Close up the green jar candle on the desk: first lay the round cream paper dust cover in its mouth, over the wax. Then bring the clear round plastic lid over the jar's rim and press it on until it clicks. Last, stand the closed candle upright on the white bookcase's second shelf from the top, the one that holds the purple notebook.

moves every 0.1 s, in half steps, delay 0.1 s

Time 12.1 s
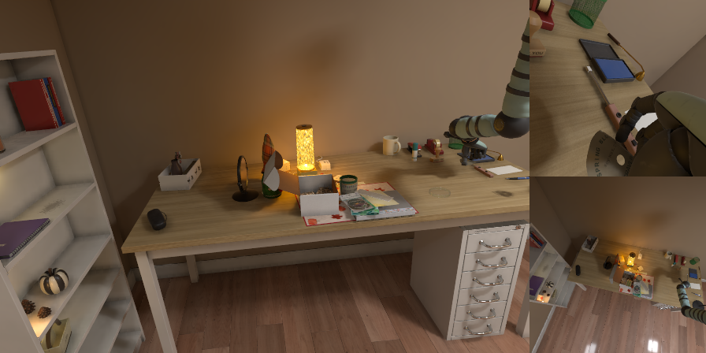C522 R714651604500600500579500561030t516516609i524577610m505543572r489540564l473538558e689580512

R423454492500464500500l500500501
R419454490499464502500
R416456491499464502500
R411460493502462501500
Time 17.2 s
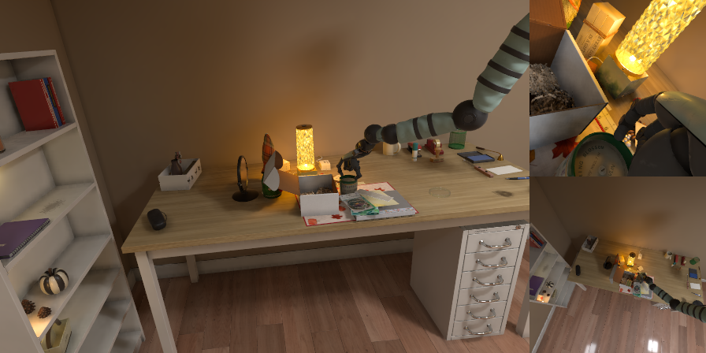C522 R578647588500600500446500584039t515509616i524584618m505543574r489540566l473538560e658573518

R497480501
R500464500
R500450500
R500444500
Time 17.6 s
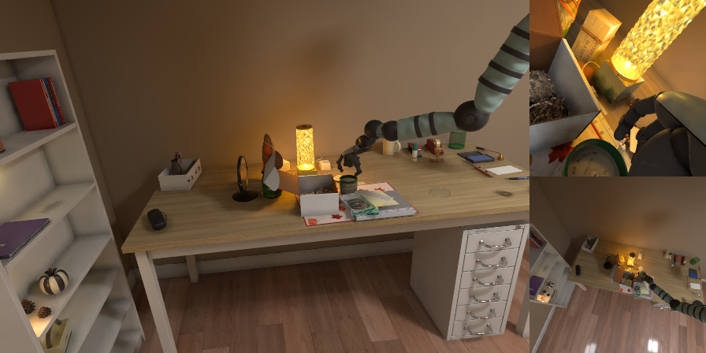C522 R578640588500600500446500584040t515509616i524584618m505543574r489540566l473538560e659574517

R500462500
hold
hold
hold
hold
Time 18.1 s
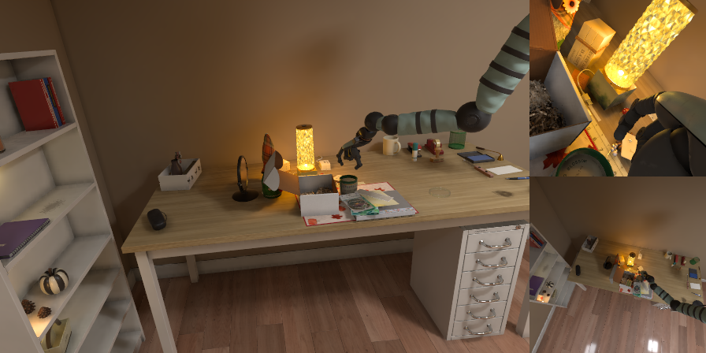C522 R578635588500600500446500584040t515509616i524584618m505543574r489540566l473538560e659574517

Rt500498502i500503503m500500504r500500501
R500498500t500492506i501510507m500503521r500498513l501498505
Rt500485507i501514507m500524542r500511539l500500526
Rt500484505i501514504m500555544r497547554l496525546
Rt500487501m500552528r495564540l489557539
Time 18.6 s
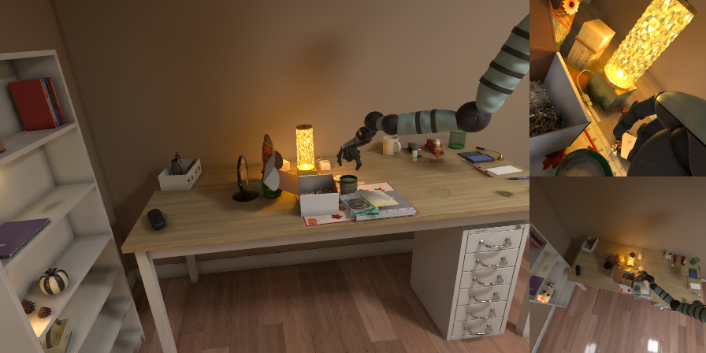C522 R578635588500600500446500584055t515501622i525594624m505547598r489538582l474535568e659574517

Ri500505500m500537509r496548516l488559517
Ri500503499m500517500r498522500
Rr499510498l496516494
R503500499
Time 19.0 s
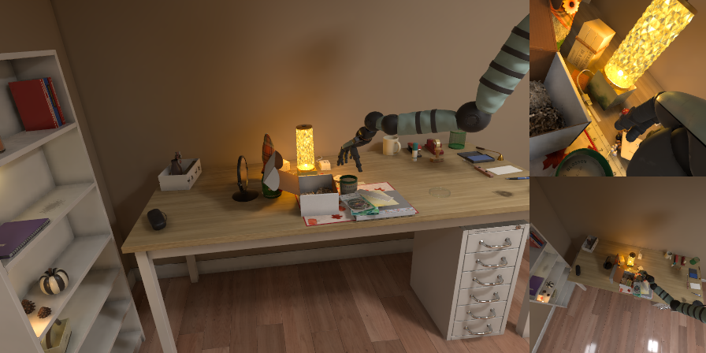C522 R578635588500600500446500584096t515488623i526603625m505604626r484600623l461597606e659574517

R514498498506500505500l499504498
R528496495513502510500m500501500r500502500
R549498489518504514500
R560496488524504520500
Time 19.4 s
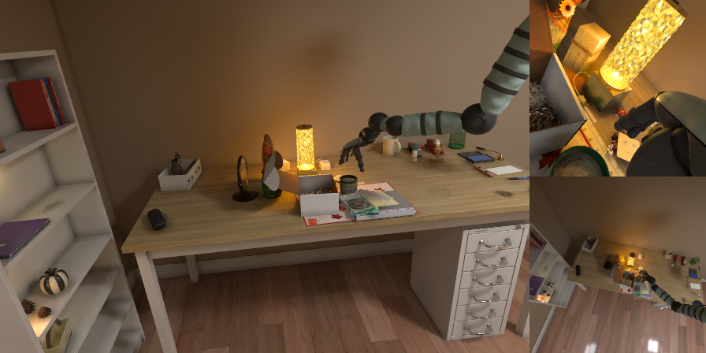C522 R581635588496600505447494585096t515488623i526603625m505606625r484606621l460602603e664576514

R575498483527504523500
R584496483529504524500
R599496481527506523500
R606498479523506521500
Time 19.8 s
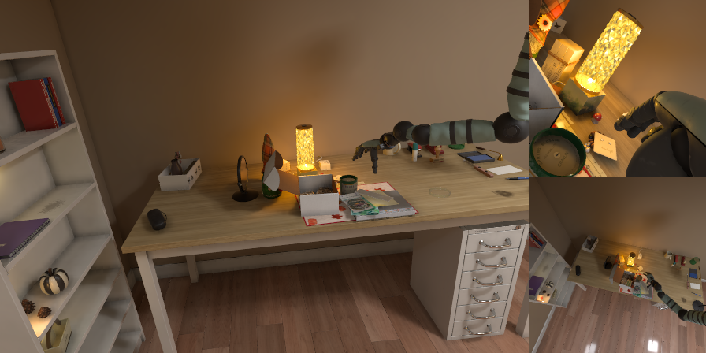C522 R599633585479594526454467582096t515488623i526603625m505606625r484607622l460602603e690581497

R609502481519508517500
R607502482512508512500
R607504482504506506500
R606508484497506501500
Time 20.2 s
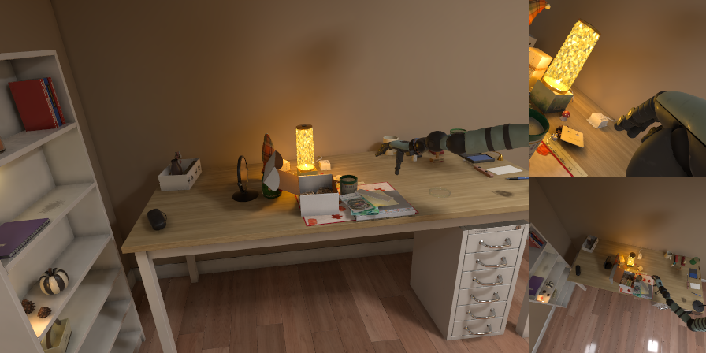C522 R620633582471588538462453580096t515488623i526603625m505606625r484607622l460602603e703580485

R599516485491506496500
R593522487486506492500
R591530488482506487500
R590536490475506482500
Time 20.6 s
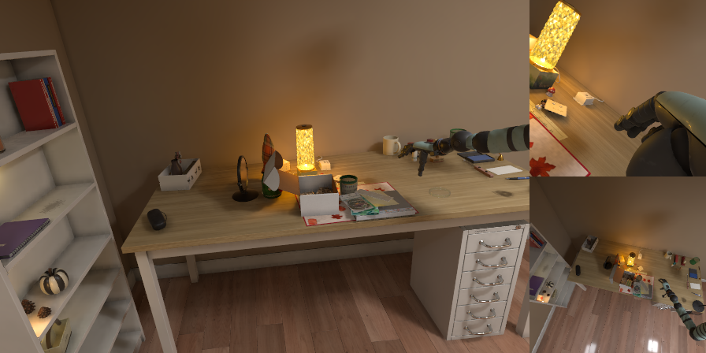C522 R642636579475591534464459584096t515488623i526603625m505606625r484607622l460602603e704576470

R585538492471506481500
R575536494470506480500
R562532495471504481500
R547526497477504483500
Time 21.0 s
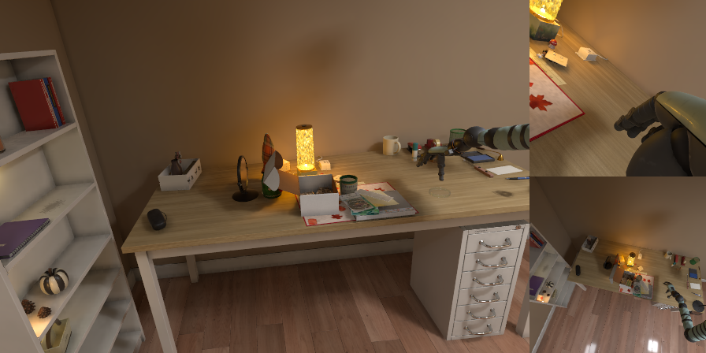C522 R661644576489598515464482591096t515488623i526603625m505606625r484607622l460602603e694576467

R534520498482504486500
R522514499487502490500
R513506501492500494500
R504502500
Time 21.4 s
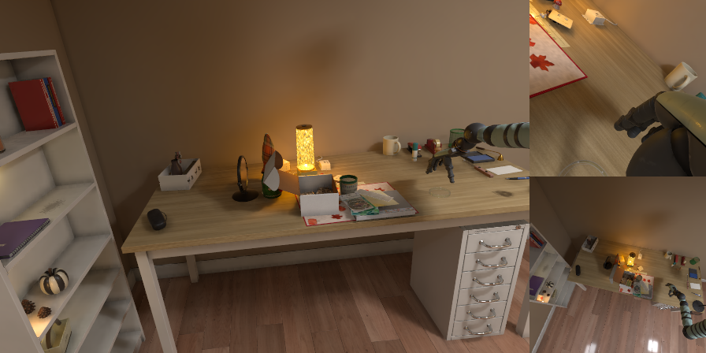C522 R670649575500600501465499594096t515488623i526603625m505606625r484607622l460602603e692578471

hold
hold
R501524498t500502501i500501500m500497500r500497500l500498501
R502546496t500505501i500498500m500498500
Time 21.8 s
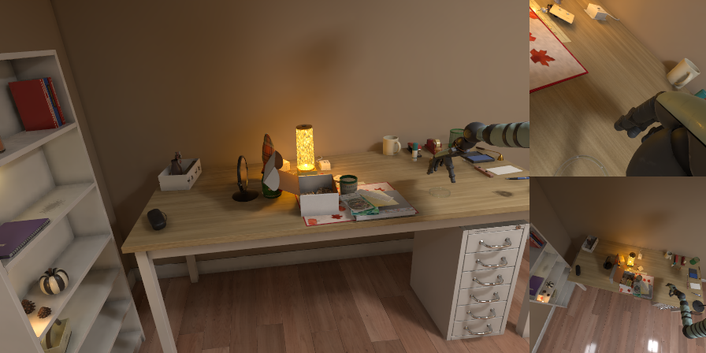C522 R670650575500600500465500594096t515488623i526603625m505606625r484607622l460602603e692578471

R502554496t500501500i500501500r500499500l500499500
R501552498t500501500i500501500m500499500r500499500l500500501
R500544500
R500534500
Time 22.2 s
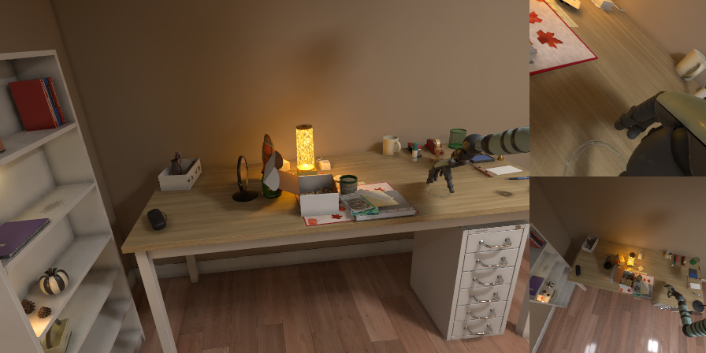C522 R670662574500600500465500594096t515490623i526604625m505604625r484604622l461601604e692579474

R500524500
R500514500r500501500
R500506500
hold
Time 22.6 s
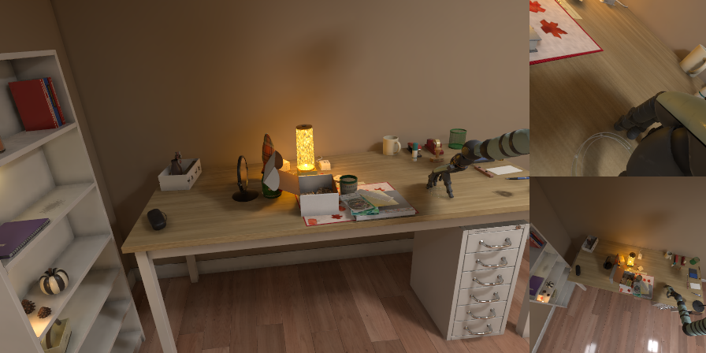C522 R670666574500600500465500594096t515490623i526603625m505604625r484604622l461600604e692579476

hold
Rt500503501i500499500m500498500r500498500l500501500
Rt500506501i500496500m500494500r500495500l500498501
Rt500509501i499494500m500491500r501492500l501495503
Rt500511500i499494499m500490500r501490500l502493503
